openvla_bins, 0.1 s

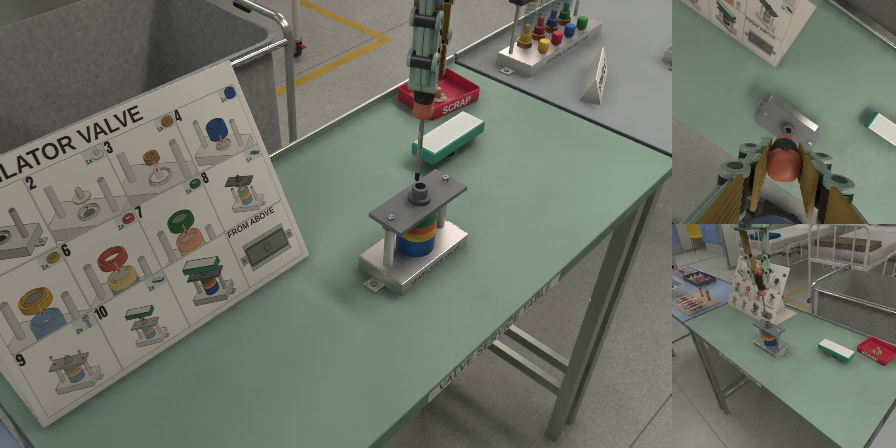R 109 -189 850, 0 76 65, 33 -62 72, 31. Camera 736, 0 -75 -66

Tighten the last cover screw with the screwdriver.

130 127 129 129 104 108 0
